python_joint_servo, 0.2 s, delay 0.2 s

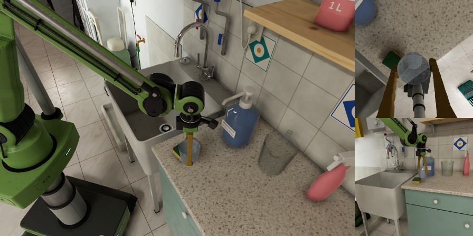R joints -11 22 130 -1 89 -6, 683 119 438, 1 -1 -100, 29 -96 1, 86. Torso joints 261. Camera 774 -367 1112, -19 68 -71, 96 27 0
arm.servo_j([-0.188, 0.391, 2.271, -0.010, 1.548, -0.101])
arm.gripper.move(0.086)
torso.move(0.261)

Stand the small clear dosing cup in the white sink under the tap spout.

arm.servo_j([-0.330, 0.310, 2.313, -0.003, 1.554, -0.072])
arm.gripper.move(0.077)
